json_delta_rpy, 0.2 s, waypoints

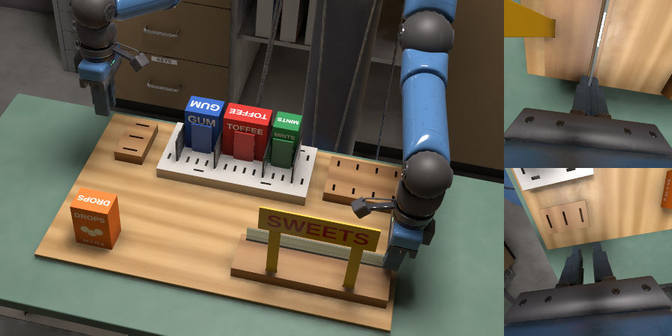R 601 -220 154, 0 0 -100, 96 29 0, 20. L 592 401 60, 2 -6 -100, -96 -28 0, 3. Base. Camera 1453 538 1078, -64 -32 -70, -49 87 5

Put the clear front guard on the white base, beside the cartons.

{"right": {"position": {"x": -0.1, "y": 0.0, "z": 0.0}}, "left": {"position": {"x": 0.3, "y": 0.0, "z": 18.6}, "rotation": {"roll": 0.0, "pitch": -0.1, "yaw": 0.0}, "grip": 0.00}, "base": {"forward": 0.1, "left": 0.1, "turn_left": 0.0}}
